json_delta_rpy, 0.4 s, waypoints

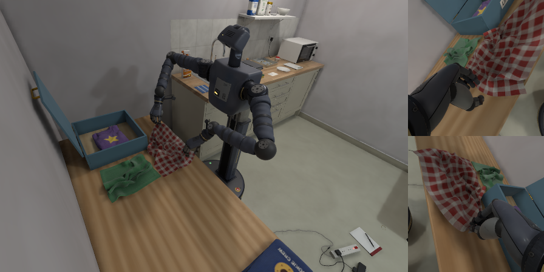R 406 -288 878, 1 1 -100, 71 70 2, 0, tips 15 42 124, 21 50 126, 4 45 125, -12 47 122, -28 49 109. L 393 94 888, 3 -1 -100, -86 51 -3, 27, tips 15 -26 124, 21 -68 125, 4 -68 125, -13 -69 122, -28 -71 109. Base. Camera 915 763 1690, -53 -58 -62, -78 62 9

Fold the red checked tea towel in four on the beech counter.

{"right": {"position": {"x": -0.2, "y": -2.5, "z": 0.0}, "thumb": {"thumb_x": 6.3, "thumb_y": 41.9, "thumb_z": -26.6}, "index": {"index_x": -3.3, "index_y": -25.8, "index_z": -14.0}, "middle": {"middle_x": 1.8, "middle_y": -11.1, "middle_z": -7.2}, "ring": {"ring_x": 0.0, "ring_y": 0.2, "ring_z": 0.0}, "little": {"little_x": 0.3, "little_y": 0.7, "little_z": 0.0}}, "left": {"position": {"x": 0.1, "y": 0.1, "z": 0.1}, "thumb": {"thumb_x": -0.2, "thumb_y": 0.2, "thumb_z": 0.0}, "index": {"index_x": 0.0, "index_y": -0.3, "index_z": -0.1}, "middle": {"middle_x": 0.0, "middle_y": -0.1, "middle_z": 0.0}, "ring": {"ring_x": 0.0, "ring_y": -0.3, "ring_z": 0.0}, "little": {"little_x": 0.1, "little_y": 0.2, "little_z": 0.0}}}
